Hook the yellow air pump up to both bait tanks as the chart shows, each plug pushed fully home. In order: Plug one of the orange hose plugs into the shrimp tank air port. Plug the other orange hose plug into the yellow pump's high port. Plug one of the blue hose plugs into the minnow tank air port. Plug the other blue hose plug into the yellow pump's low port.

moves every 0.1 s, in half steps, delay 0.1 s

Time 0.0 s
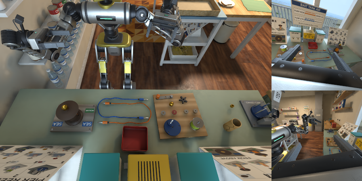C558 R429595376599507515516478404110e372649411 L533600384470529409405499531110e581647449

hold
R500494500 L500494500
R500482500e500482500 L500482500e500482500
R500466500e500464500 L500466500e500466500
R500452500e501454498 L500452500e503452499
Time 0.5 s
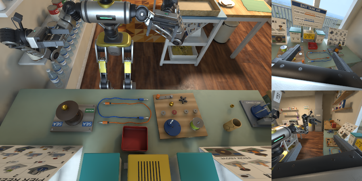C558 R429592376599507515516479404110e372648410 L533597384470529409405499531110e581645449

R500448500e500452496 L500448500e506446501
R500454500e499456497 L500454500e504452502
R500462500e499462502 L500462500e500462500
R500464500e499464502 L500464500e498466499
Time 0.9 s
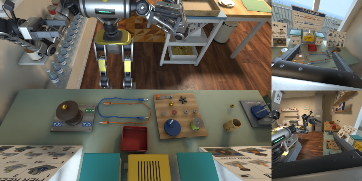C558 R429582376599507515516479404110e372638410 L533587384470529409405499531110e582634449

R500468500e501466503 L500468500e496470500
R500480500e500476504 L500480500e491484500
hold
hold
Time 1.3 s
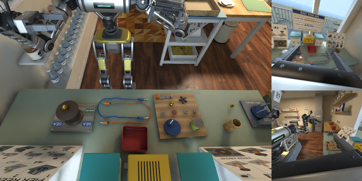C558 R429576376599507515516478404110e372631411 L533581384470529409405499531110e581628449

hold
hold
hold
B505500502
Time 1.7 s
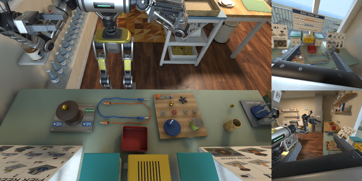C558 R429577376599507515516478404110e372631411 L533581384470529409405499531110e581629449

B517500506
B533500512
B546501518
B554501521
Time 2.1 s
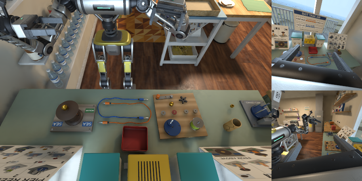C558 R432576366598507517518478404110e373631402 L536581377472529408404499529110e581629444

B555501521
B550501519
B539501515
B524500509
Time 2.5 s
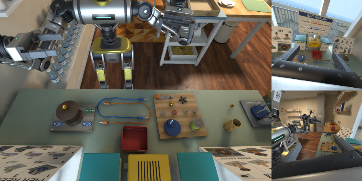C558 R440577339597507524524479405110e380631369 L543581356478529407403499522110e584629426

B510500505
B511500512
B525501527
R504504493 L503504495 B541502542
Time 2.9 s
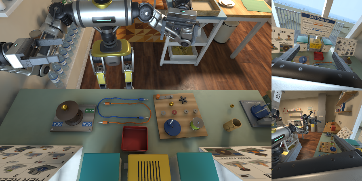C558 R443576335596507526527478406110e382631364 L546581355481529406402499520110e585628425

B551502550
B552502551
R500498503 L500498503 B544502544
B530501531
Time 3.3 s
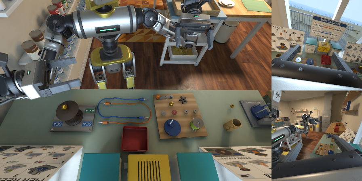C558 R463577311591507540540479411110e396631334 L562581346495529405400499505110e590629422

B514500514
R493496505 L496496505
hold
R499500501
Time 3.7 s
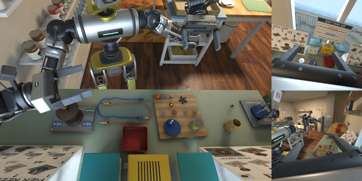C558 R469576306590507544544478413110e404631322 L566581345498529404400499501110e592629421

L501502498
hold
hold
hold
E499501
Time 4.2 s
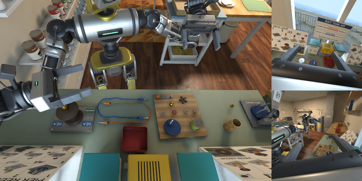C558 R469577307590507543544478413110e404631323 L566581345498529404400499501110e592629422

E484515
E457540
E431566
E419577
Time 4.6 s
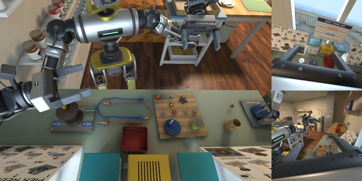C558 R469577306590507543544478413110e404631323 L566581345498529404400499501110e592629422

E430566
hold
hold
hold
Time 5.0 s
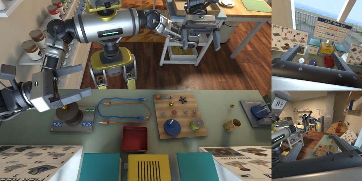C558 R469577306590507543544478413110e404631323 L566581345498529404400499501110e592629422

hold
hold
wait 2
Re489496500
Re465488503
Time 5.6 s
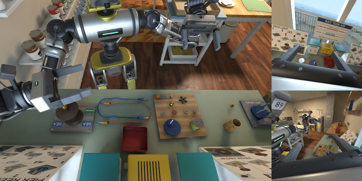C558 R469577306590507543544478413110e404631323 L566581345498529404400499501110e592629422

Re447478505
Re443472505
Re445468506
Re447464507
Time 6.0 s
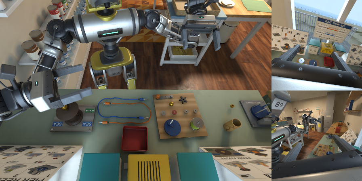C558 R469577307590507543544478413110e394627323 L566581345498529404400499501110e592629422

Re451464508
R492504499499504502500e456472512 L502500488500500500460
R479516499500512506500e456494523 L504498465500502500460
R467524497500524511500 L493508442504510499460
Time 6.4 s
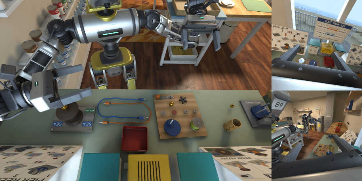C558 R468577306590508543543479412110e384620325 L566581344498529404400499501102e592628422

R460530494500534517500 L465530430509524499460
R456532493502542520500 L437550431511538498468
R456534493505546523500 L416566445514544496500
R454534492507548524500 L402576459514546496500e489520458
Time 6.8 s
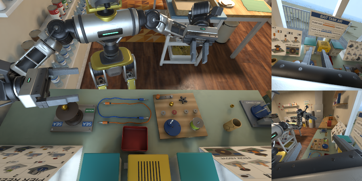C558 R460583305596518520523483404110e369618336 L559587331483535408402499518030e594623420

R451534494507548522500 L396580470515546495500e483532447
R451534494508546520500 L395578478513544494500
R453532494510542519500 L400574488511542493500
R455530497512540519500e465350606 L404570496511540493500
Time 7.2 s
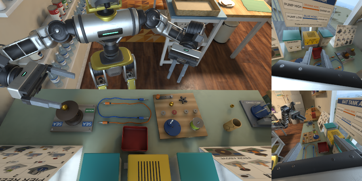C558 R450590304593533487490489401110e351604355 L538604323457545422413499548030e591629409

R453532496512544519500 L401572503512542491500
R447534494513548517500 L399576505511546487500
R446532496516546514500 L401578499511548487500
R450530497517540512500 L406576490511548487500
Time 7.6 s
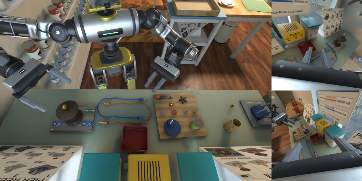C558 R440597303579547462459495409110e347575377 L517620323438555443432500574030e585635398

R456526499513530511500 L413574482509548486500
R464522500508520507500 L417572477506548483500
R478512501503510503500 L419574476506548483500
L422576475503548484500
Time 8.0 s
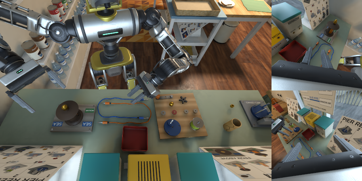C558 R430603302565557450439500421110e352563387 L497636319429565472463500593030e574639383

R500502500500500500500 L425580473501546485500
L427582472501538485500
R500500500 L431582474501522492500
L438578476499508497500
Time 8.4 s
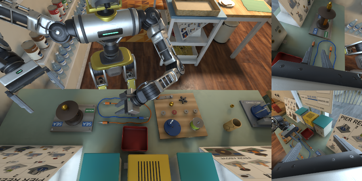C558 R429604303564557449438500422110e352562388 L480653314432573498496500600030e559639369

L459562484e459522496
L478540490e474518501
L489524494500498500500
L496514499
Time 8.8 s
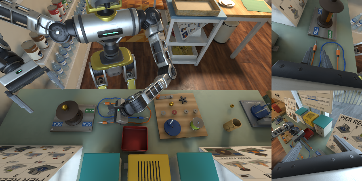C558 R429604303564557449438500421110e352562388 L471667310433574500501500600030e549642366

hold
L500500500
hold
hold
L498502499
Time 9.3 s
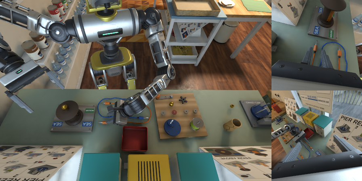C558 R429604303564557449438500421110e352562388 L470668310433574500500500600030e549643366

L487516500
L475532498
L471546498
L475554498
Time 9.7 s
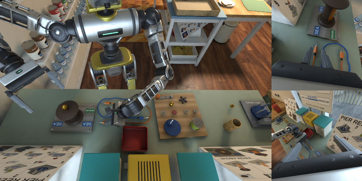C558 R429604303564557449438500421110e352562388 L466673309433574500500500600030e547644366

L485546499
L496532501
L497516501
hold
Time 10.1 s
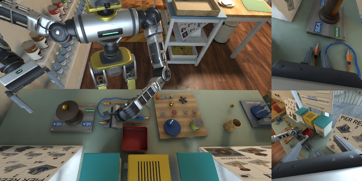C558 R429604303564557449438500421110e352562388 L464682309433574500500500600030e543647367

hold
L502500501500498500470
hold
L501500498
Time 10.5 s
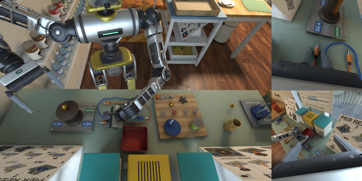C558 R429604303564557449438500421110e352562388 L464682310433574500499500600030e543647368

hold
hold
hold
hold
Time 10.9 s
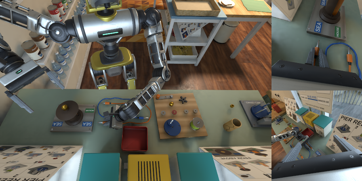C558 R429604303564557449438500421110e352562388 L464682309433574500499500600015e543647368

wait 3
L500474500
L500444500
L500414500
L500394500
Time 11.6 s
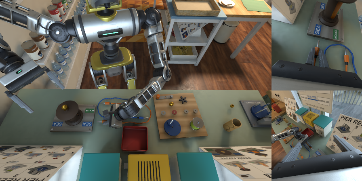C558 R429604302564557449438500421110e352562388 L464676309433574499499500600014e544645366

L503380499e504458470
L508380496e502454469
L529388485e509448469
L556402469500498500500e519446475
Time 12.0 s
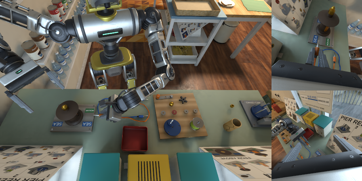C558 R429604303564557449438500421110e352562388 L465652309433574499499500600014e546636360

L580430454500486500500
L596456443500472500500
L605478437500460500500
L607490436500452500500
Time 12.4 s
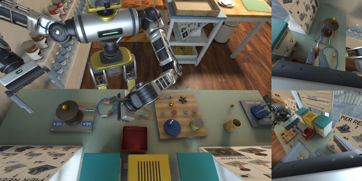C558 R429604303564557449438500421110e352562388 L480636300434574492489500599014e553627358

L609498443500448500500
L615500451501448498500
L618502465501448498500e549504536
L622500479499448497500e549510543
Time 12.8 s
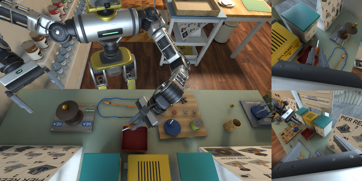C558 R429604303564557449438500421110e352562388 L504634288441575469453499588014e563626363

L622502496501448498500
L622500509500450500500
L621500523500450500500
L619504535501448498500
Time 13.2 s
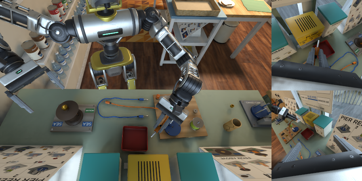C558 R429604302564557449438500421110e352562388 L531634286457575449423500564014e575627374

L616510539501448498500
L614520538502450501500
L605544526502450501500
L592568509501450498500
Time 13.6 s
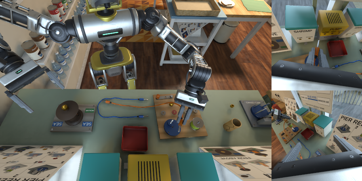C558 R429604303564557449438500421110e352562388 L556637294480575437405500530014e585628390

L560592485501458498500
L530606464500470500500
L507604450500484500500
L501588443
